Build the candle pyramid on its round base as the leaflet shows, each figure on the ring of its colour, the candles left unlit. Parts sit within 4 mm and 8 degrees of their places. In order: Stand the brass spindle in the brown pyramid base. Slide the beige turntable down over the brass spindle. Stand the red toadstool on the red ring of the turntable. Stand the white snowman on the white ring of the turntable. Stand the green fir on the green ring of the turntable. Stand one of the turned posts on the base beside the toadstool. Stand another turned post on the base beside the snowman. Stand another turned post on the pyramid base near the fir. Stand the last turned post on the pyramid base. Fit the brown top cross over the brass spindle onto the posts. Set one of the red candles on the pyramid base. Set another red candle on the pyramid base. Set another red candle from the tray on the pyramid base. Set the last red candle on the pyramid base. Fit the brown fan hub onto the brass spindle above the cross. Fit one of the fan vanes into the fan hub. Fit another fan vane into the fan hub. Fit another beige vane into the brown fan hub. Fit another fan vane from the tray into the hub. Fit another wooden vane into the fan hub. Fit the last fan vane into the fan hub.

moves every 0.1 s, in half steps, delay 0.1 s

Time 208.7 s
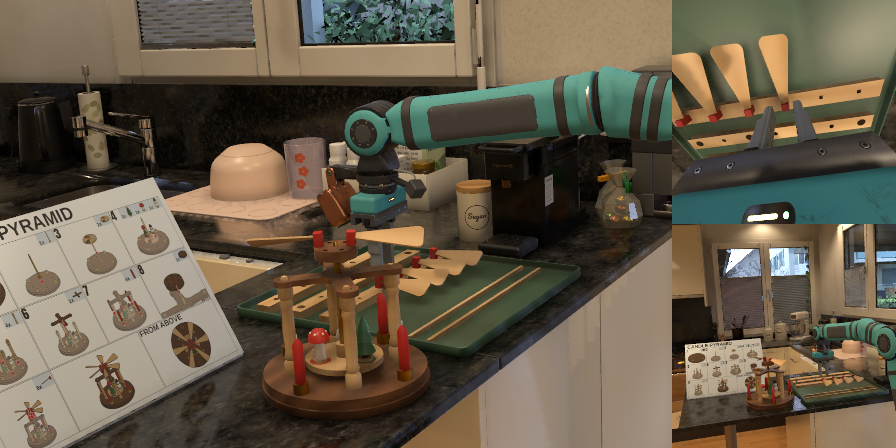C514 R511619661499600500447500415026

hold
R502512499
R502524499499500498500
R502532499
R502530499
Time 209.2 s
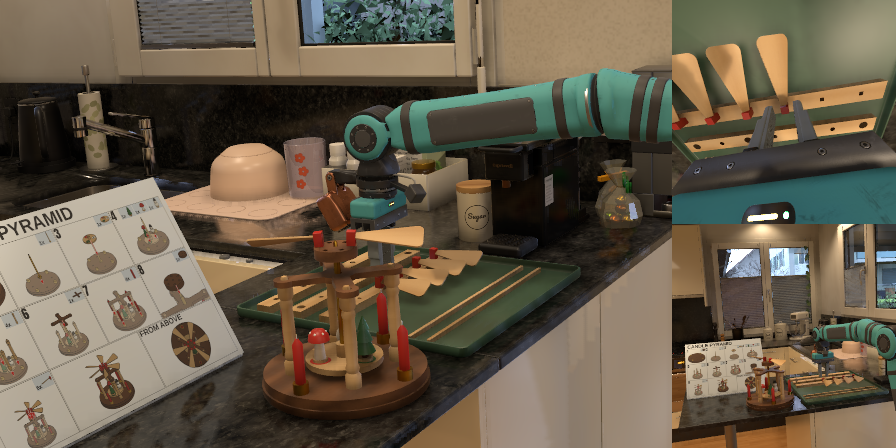C514 R510622661500600500447500415026

R502520499
R502508499
hold
hold
R502496499500498500483
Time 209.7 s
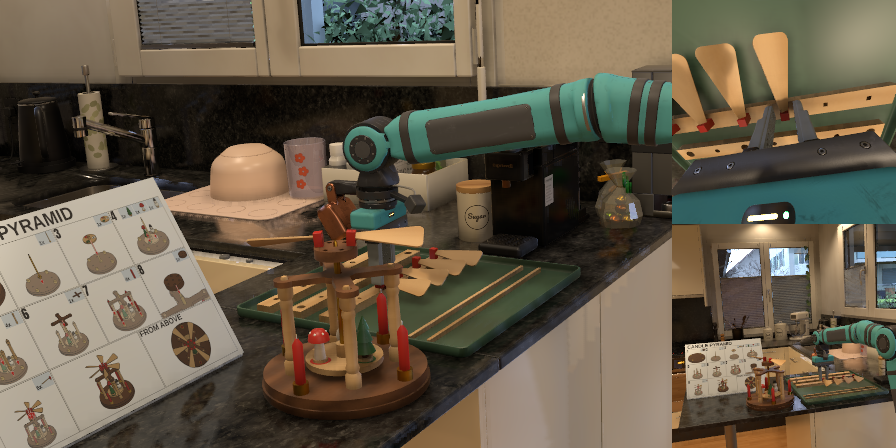C514 R510625661500600500447500415026

hold
R502498499
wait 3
R502468499
R502438499
R502420499
